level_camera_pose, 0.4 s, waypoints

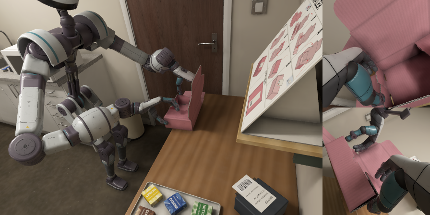R -56 654 843, 70 66 -27, 71 -61 35, 74, tips 20 10 153, 30 104 154, 6 105 154. L 59 649 1032, 1 100 0, -96 1 27, 70, tips 20 -11 153, 29 -101 154, 6 -102 155. Base. Camera 1576, -9 58 81, 99 16 0
R486663461570566473571439535074t500500500i500500500m500500500 L515662508501600500404501527070t500500500i500500500m500500500 B500500500

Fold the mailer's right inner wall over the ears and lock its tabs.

R487664461568569474572443539071t502503500 L515665508501600500404501527069t502497500i501499500
